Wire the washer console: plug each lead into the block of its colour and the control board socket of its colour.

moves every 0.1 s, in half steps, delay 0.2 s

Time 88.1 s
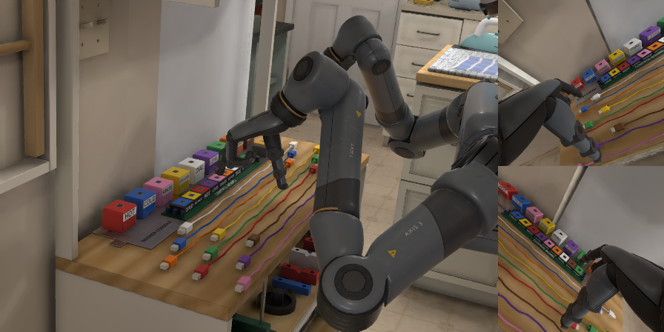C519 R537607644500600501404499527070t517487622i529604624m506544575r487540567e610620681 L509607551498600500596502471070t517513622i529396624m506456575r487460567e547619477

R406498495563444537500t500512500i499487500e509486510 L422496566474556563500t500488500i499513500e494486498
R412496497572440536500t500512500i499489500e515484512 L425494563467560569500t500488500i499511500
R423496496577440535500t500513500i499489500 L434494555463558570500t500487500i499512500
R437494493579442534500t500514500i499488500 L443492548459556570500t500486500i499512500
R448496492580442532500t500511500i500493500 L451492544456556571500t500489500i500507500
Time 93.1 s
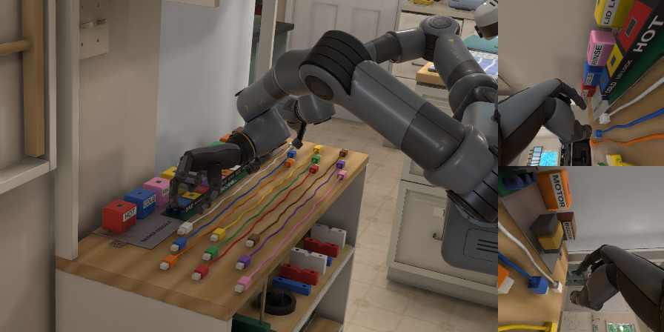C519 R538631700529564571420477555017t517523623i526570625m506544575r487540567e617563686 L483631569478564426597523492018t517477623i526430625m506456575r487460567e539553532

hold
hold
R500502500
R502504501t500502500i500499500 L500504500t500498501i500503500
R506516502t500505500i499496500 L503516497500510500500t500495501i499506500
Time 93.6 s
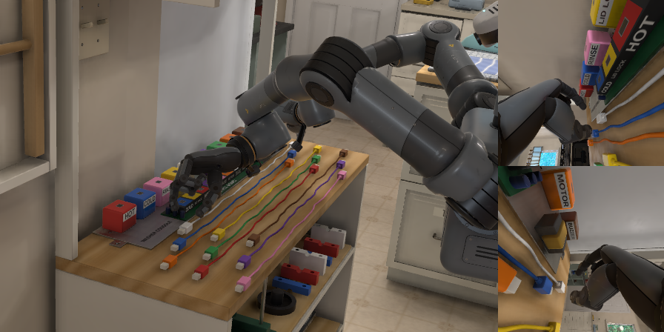C519 R538632700529564571420476555017t517523623i526570625m506544575r487540567e618566686 L484631569478564427597523492018t517477623i526430625m506456575r487460567e539555532

R508532503 L504532495499520502500t500495500i499506500
R506540500t500504500i499496500 L504536495499518502500t500494500i499506500
R504538499t500503500i499496500 L504534495500510500500t500494500i499506500
R502524501t500503500i499496500 L508524496t500495500i499507500
R500510500t500503500i499496500 L510510495t500495500i499507500
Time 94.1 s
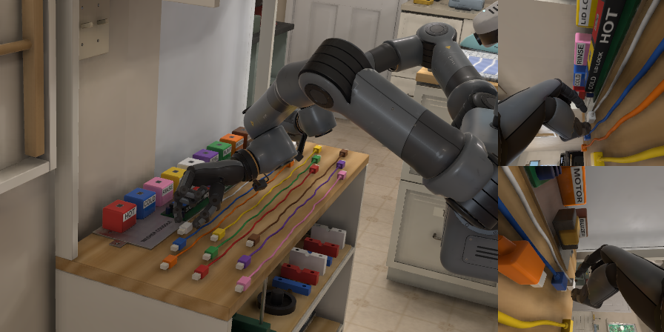C519 R540639701530564571420477555009t517528623i525565625m506544575r487540567e616568686 L484639569470564429595524481006t517470624i525438625m506456575r487460567e539556530

Rt501503500i499496500 Lt500494500i499509499
Rt501503500i499495500 L503510497t500494500i499513498
Rt502504500i500495500 Lt501495499i499512497
Rt502501500i500498499r500500499 Lt501490497i498518495m500500497r500500498
Rt502505499i499495498m500500498r500500498 Lt502486496i498520494r500500497
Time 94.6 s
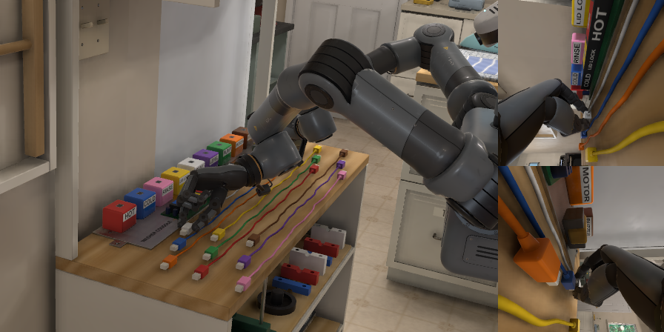C519 R540640701529564571420476555004t515531623i525560625m506544575r487540567e615568686 L486639568469564430595525481002t516466625i525440627m506456575r487460567e539556531

Rt502509497i499492496m500500497r500500497 Lt504484496m500500497r500500497
Rm500500497r500500497 L501504498m500500497r500500497
Rt502509498i499491497m500500497r500500497 L501502498m500500497r500500497
R500478500499500502500t503514496i499485495m500500497r500500497 L498480499503498499500t506477493i498523491m500500497r500500497
R496446499499502504500t504519494i499480492m500500497r500500497 L497448501504498499500t507472490i498527487m500500497r500500497
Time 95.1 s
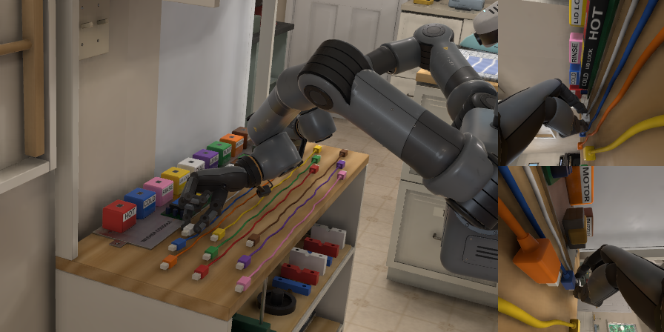C519 R540640701529564571420476555002t515533623i525559624m506544572r487540564e615568686 L486640568469564430595524481001t512468625i524444626m506456571r487460563e538556530

R489412494495512515500t504515495i499484494m500500497r500500497 L496412505516492503500t507476492i498523490m500500497r500500497
R482392490488524530500t503509498i499491497m500500497r500500497 L493394508530484504500t508483496i499516494m500500497
R472396482484530541500t503508498i499492497m500500497 L485398512541478504500t508484496i499515494m500500497r500499498
R466414477482534545500m500500497r500501498 L481416512545476505500
R463432472482534547500t503509498m500500497 L482434510546476508500t507484496m500499498r500499499
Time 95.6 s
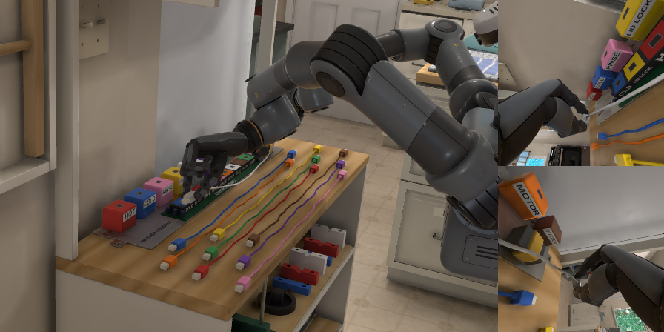C519 R537621699526573563431468565002t515533623i525558625m506544567r487540559e619565686 L484621570473574438596528493000t510467624i524445626m506456566r487460558e542549523

R463446466482534545500m500501498e465480484 L483448507546476508500i499516494r500499499
R465458460482534545500r500501499e460480482 L484458503547476506500
R465466456482534547500 L485468501547476506500
R466476452482534547500t503511497i499489496r500501499 L486478497546476508500
R469484449482534545500t504514496i499487495 L489486496546476508500
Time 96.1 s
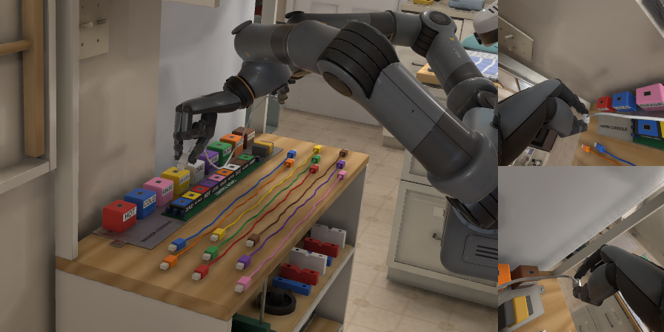C519 R527606689508590542472461588003t515532623i525558625m506545564r487542557e612560682 L480606573479593470592529527001t510467624i524444626m506455563r487458557e544546513

R471490443482534545500t504516495i499485494 L490490492547476506500
R472494440480534546500t504518494i499483493e462496480 L493494491545476505500
R474500436480534546500t504519493i498481492e467484474 L494500487544476507500
R475506432482534547500e469472466 L496504488546476508500
R479512427482534547500t505512496i499487495m500500499e470472464 L498506487547478506500
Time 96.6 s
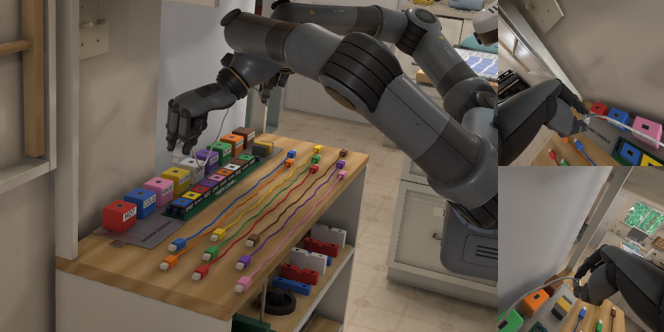C519 R517603672477594526521478595001t514534623i524558625m506545564r486543557e600558676 L477603572475596511579514560001t510467624i524444626m506455563r487458557e544548501

R483520422482534547500t505507499i499492497e466486469 L502510484547478506500
R484530418482534547500t505509498i499490496 L502514482547476506500
R487544415480534546500t504508498i499491497 L503516484545476505500
R490560418483528536500i499492497 L507518487535482504500
R496578427490518522500t503509497i499491497 L508516490522488503500
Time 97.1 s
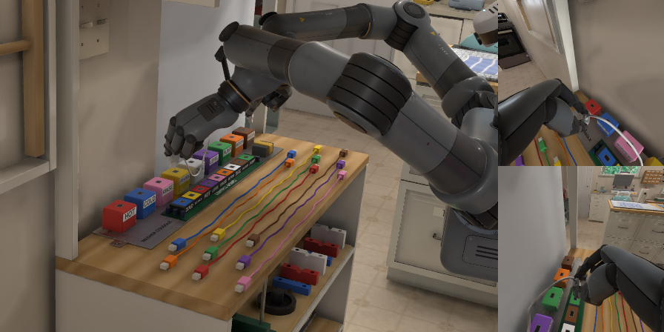C519 R511608652450583524551506586003t515532623i525558625m506545563r486543557e593555669 L476604570465584541566490575001t510467624i524444626m506455563r487458557e546552490

R499578449496508511500i499491497 L505510493510494501500
R500566475 L503506497
R501540492 L502502501500500500500
R501516498
R500502500t502508498 Lt506485496r500499500
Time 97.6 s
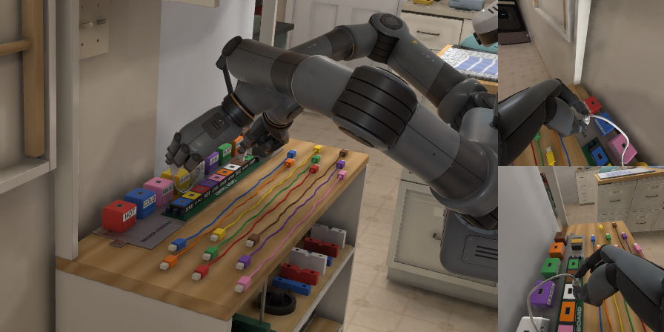C519 R510626638441576525559520578003t515533623i525559625m506545563r486543557e581561664 L478607568460577550560480578001t510467624i524444626m506455563r487458557e547554484

hold
hold
R489502507498502499500
R476506513498506499500
R472510514500508500500
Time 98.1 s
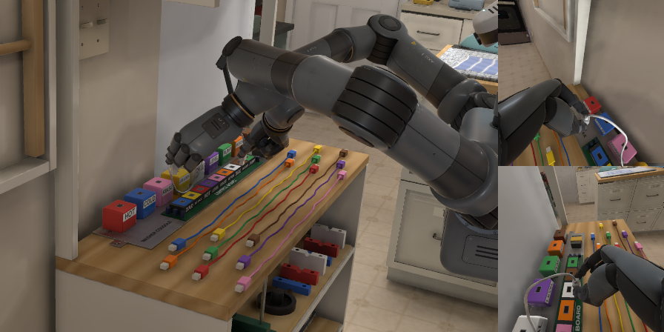C519 R509627639441577525559520578003t515532623i525558625m506545563r486543557e580563663 L478607568460577550560481578001t510467624i524444626m506455563r486457557e547554484

R478512509500506500500
R487512506
R497510503
R500508500
R500506500500502500500
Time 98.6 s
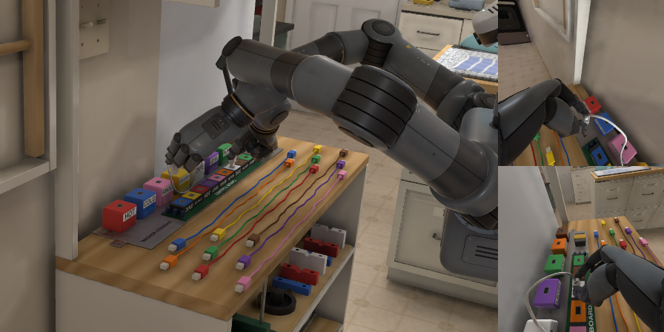C519 R504630641442577527563520575003t515532623i525558625m506545563r486543557e577565662 L477607568460577550560481578001t510467624i524444626m506455563r486457557e547554484

R502508501497502501500t502509498
R501510503492502504500t502511497i499489496m500500501
R499510502496504501500t503513496i499487495
R496512499503504499500t503516495i499485494
R496512501500502500500t503518495i499483493
